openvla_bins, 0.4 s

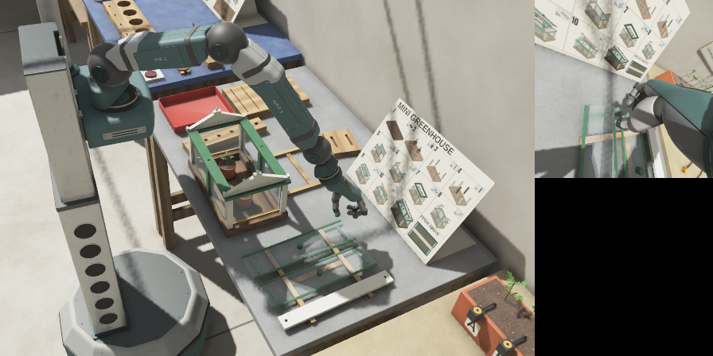R 206 101 1571, -17 76 63, 97 23 -2, 12, tips 16 42 124, 23 67 93, 5 70 98. Base. Camera 1233, 5 -73 -68

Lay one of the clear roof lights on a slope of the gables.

143 151 118 133 149 135 32 128 128 128 128 128 128 128 128 128 128 128 128
